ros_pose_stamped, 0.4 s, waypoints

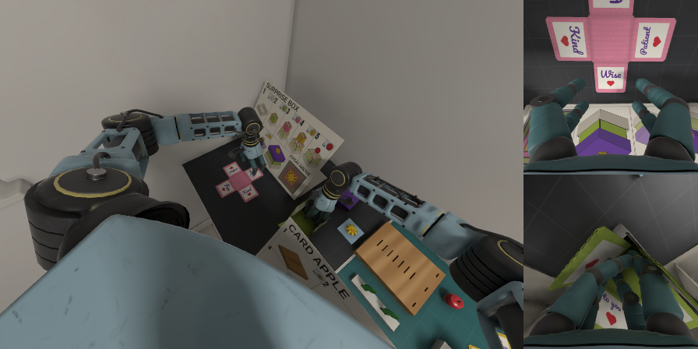R 406 -6 36, -26 10 -96, -88 -43 19, 0, tips 19 20 124, 19 30 140, -19 10 140, -19 -11 140. L 462 293 75, 0 0 -100, 44 90 0, 66, tips 19 41 131, 19 -41 131, -19 -41 131, -19 41 131. Base. Camera 114 38 664, 46 28 -84, 52 -86 0
right_pose: {position: {x: 0.4057, y: -0.0056, z: 0.0359}, orientation: {x: 0.834, y: -0.534, z: -0.136, w: 0.028}}
right_gripper: {position: 0.0000}
right_thumb: {thumb_x: 0.0186, thumb_y: 0.0205, thumb_z: 0.1239}
right_index: {index_x: 0.0186, index_y: 0.0300, index_z: 0.1399}
right_middle: {middle_x: -0.0186, middle_y: 0.0102, middle_z: 0.1397}
right_ring: {ring_x: -0.0186, ring_y: -0.0106, ring_z: 0.1396}
left_pose: {position: {x: 0.4624, y: 0.2933, z: 0.0752}, orientation: {x: -0.224, y: -0.975, z: 0.000, w: 0.000}}
left_gripper: {position: 0.0662}
left_thumb: {thumb_x: 0.0186, thumb_y: 0.0412, thumb_z: 0.1309}
left_index: {index_x: 0.0186, index_y: -0.0412, index_z: 0.1310}
left_middle: {middle_x: -0.0186, middle_y: -0.0411, middle_z: 0.1313}
left_ring: {ring_x: -0.0186, ring_y: 0.0409, ring_z: 0.1309}
base: {forward: 0.0000, left: 0.0000, turn_left: 0.000}

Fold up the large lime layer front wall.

right_pose: {position: {x: 0.4078, y: -0.0032, z: 0.0421}, orientation: {x: 0.786, y: -0.604, z: -0.127, w: 0.031}}
right_thumb: {thumb_x: 0.0186, thumb_y: 0.0272, thumb_z: 0.1189}
right_index: {index_x: 0.0186, index_y: 0.0219, index_z: 0.1389}
right_middle: {middle_x: -0.0186, middle_y: 0.0104, middle_z: 0.1397}
right_ring: {ring_x: -0.0186, ring_y: -0.0102, ring_z: 0.1398}
left_pose: {position: {x: 0.4408, y: 0.2741, z: 0.0965}, orientation: {x: -0.224, y: -0.975, z: 0.000, w: 0.000}}
left_gripper: {position: 0.0901}
left_thumb: {thumb_x: 0.0186, thumb_y: 0.0532, thumb_z: 0.1309}
left_index: {index_x: 0.0186, index_y: -0.0531, index_z: 0.1310}
left_middle: {middle_x: -0.0186, middle_y: -0.0531, middle_z: 0.1313}
left_ring: {ring_x: -0.0186, ring_y: 0.0529, ring_z: 0.1309}
base: {forward: 0.0000, left: -0.0003, turn_left: 0.000}
